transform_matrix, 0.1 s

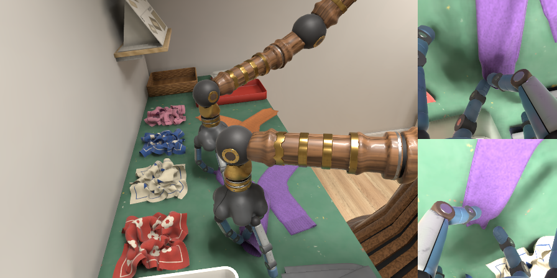R 738 -132 42, -5 -1 -100, 99 14 -5, 36, tips 0 -28 179, 146 0 158, 0 28 179, -146 0 158. L 711 179 49, 0 0 -100, -89 -45 0, 0, tips 0 13 177, 115 0 177, 1 -5 180, -116 0 177. Base. Camera 769 649 644, -1 -85 -52, -99 7 -10
right matrix: -0.144 0.988 -0.047 0.738 0.990 0.144 -0.006 -0.132 0.001 -0.047 -0.999 0.042; gripper: 0.036; thumb: 0.000 -0.028 0.179; index: 0.146 0.000 0.158; middle: 0.000 0.028 0.179; ring: -0.146 0.000 0.158
left matrix: 0.450 -0.893 -0.002 0.711 -0.893 -0.450 0.000 0.179 -0.001 0.002 -1.000 0.049; gripper: 0.000; thumb: 0.000 0.013 0.177; index: 0.115 0.000 0.177; middle: 0.001 -0.005 0.180; ring: -0.116 0.000 0.177
base: 0.000 0.000 0.000

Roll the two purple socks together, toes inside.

right matrix: -0.109 0.993 -0.048 0.738 0.994 0.109 -0.005 -0.131 0.001 -0.049 -0.999 0.037
left thumb: 0.000 -0.013 0.159; index: 0.115 0.000 0.178; middle: 0.000 0.038 0.144
